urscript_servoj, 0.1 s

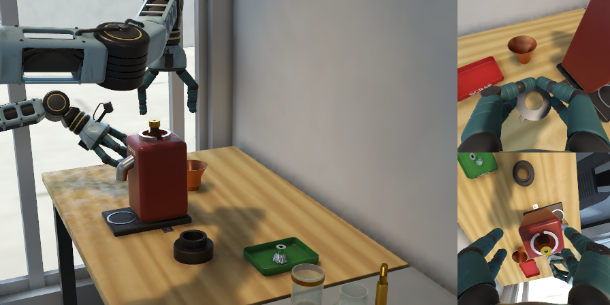R joints 82 16 -72 71 -102 102 77, 547 -65 287, 0 0 -100, -91 42 0, 89, tips 18 -52 131, 19 53 131, -19 53 132, -19 -52 131. L joints 3 17 -6 97 48 -51 52, 558 173 97, 65 -49 -58, -60 -80 1, 0, tips 19 11 126, 19 -4 124, -19 -32 131, -19 33 131. Torso joints 707. Base. Camera -90 -1253 642, 53 78 -33, 83 -56 1
servoj([1.4399, 0.2752, -1.2540, 1.2313, -1.7885, 1.7888, 1.3400]) # right
rq_move(52) # right
set_thumb([0.018, -0.052, 0.131]) # right
set_index([0.019, 0.053, 0.131]) # right
set_middle([-0.019, 0.053, 0.132]) # right
set_ring([-0.019, -0.052, 0.131]) # right
servoj([0.0442, 0.3033, -0.1087, 1.6955, 0.8430, -0.8909, 0.9066]) # left
rq_move(255) # left
set_thumb([0.019, 0.011, 0.126]) # left
set_index([0.019, -0.004, 0.124]) # left
set_middle([-0.019, -0.032, 0.131]) # left
set_ring([-0.019, 0.033, 0.131]) # left
set_torso([0.707])
set_base([0.000, 0.000, 0.0000])

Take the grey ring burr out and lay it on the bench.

servoj([1.4413, 0.1759, -1.2382, 1.1228, -1.8250, 1.7889, 1.9190]) # right
rq_move(53) # right
set_thumb([0.018, -0.053, 0.131]) # right
servoj([0.0434, 0.2878, -0.1172, 1.5684, 0.8840, -0.7880, 0.8084]) # left
rq_move(184) # left
set_thumb([0.019, 0.026, 0.131]) # left
set_index([0.019, -0.027, 0.131]) # left
set_middle([-0.019, -0.027, 0.131]) # left
set_ring([-0.019, 0.028, 0.131]) # left
set_base([0.000, 0.000, -0.0001])
